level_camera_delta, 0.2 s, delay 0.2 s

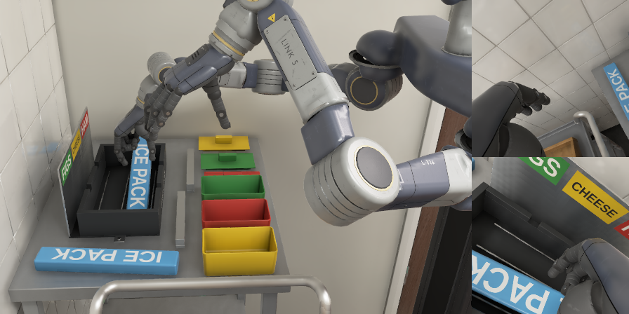R -232 640 1127, 19 98 -6, -98 19 -5, 35, tips 15 12 125, 15 82 126, 7 43 74, -10 40 66, -22 39 59. L -68 365 755, 0 100 0, 98 0 20, 96, tips 15 12 123, 21 -106 124, 4 -106 125, -13 -107 122, -28 -104 102. Base. Camera 754, 1 49 87, 100 -2 0

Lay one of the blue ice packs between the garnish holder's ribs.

R501510502527495507501t500500500i500500500m500500500r500500500l501500500 L500500500500500500500
